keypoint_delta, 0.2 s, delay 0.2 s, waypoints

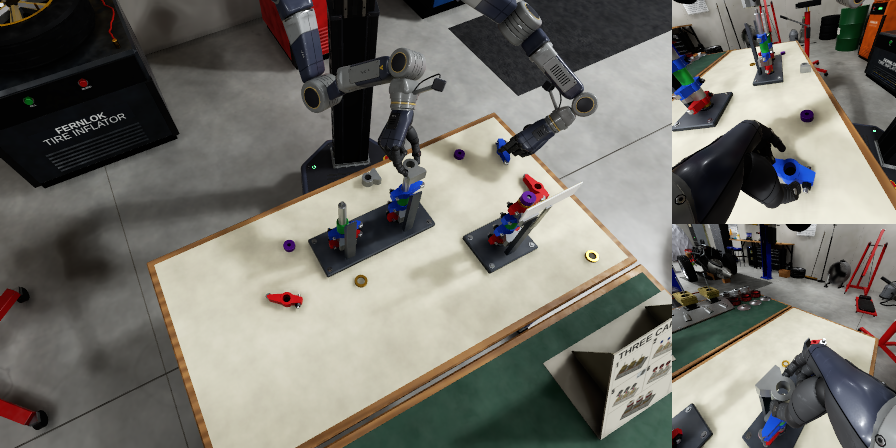R 166 829 634, 40 84 -36, -68 0 -73, 19, tips 15 23 124, 14 69 125, 7 45 63, -10 42 56, -22 42 51. L 529 1051 886, -32 88 35, 74 0 68, 32, tips 15 -14 124, 15 -79 125, 7 -44 74, -10 -40 66, -21 -39 60. Base. Camera 1094, -2 87 50, 100 2 0

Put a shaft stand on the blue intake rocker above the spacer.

R500514500489500489510500512t502523494i504478493m500499501r500500500l501500500 L501500500497500500498500500t500500500i500500500m500500500l500500500 B501500500
